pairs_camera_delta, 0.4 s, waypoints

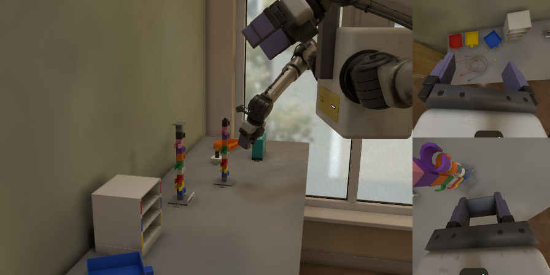R 165 17 1781, -26 79 56, 69 -25 68, 49. L 102 -175 811, -76 57 32, 41 3 91, 94. Base. Camera 643, 0 -97 -25

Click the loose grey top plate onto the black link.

R: position x=-36 y=-113 z=-29 rotation rx=-1.1 ry=-15.7 rz=-5.1 grip=-8 | base forward=+0 left=+0 turn_left=+0.0
